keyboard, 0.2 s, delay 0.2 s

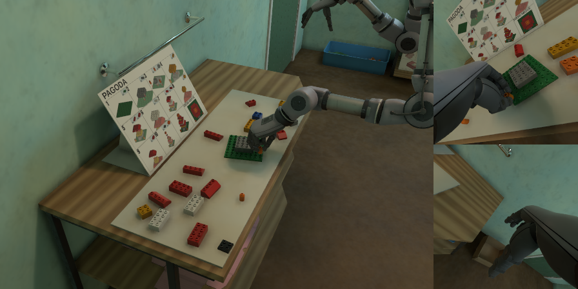R 434 590 1672, 3 100 9, -91 -1 41, 96, tips 15 -12 123, 26 105 124, 5 106 125, -16 106 122, -40 102 103. L 144 761 1027, -1 100 1, 98 1 -20, 7, tips 15 -37 123, 22 -60 124, 5 -58 124, -12 -43 56, -28 -40 51. Base. Camera 1583, 0 59 81, 100 0 0

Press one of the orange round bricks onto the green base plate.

L> x7
